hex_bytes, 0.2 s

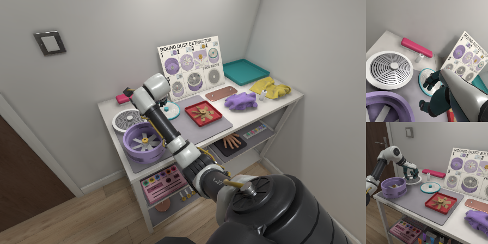R -101 514 591, 1 100 -1, -15 1 99, 32, tips 15 23 124, 24 70 125, 7 70 125, -10 40 65, -22 39 59. Base. Head -47 42. Camera 1425, 3 69 72, 100 -4 0

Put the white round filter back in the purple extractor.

708A0C85A80180B78AABC800800800800800800800800800800800800800800800800800800800800
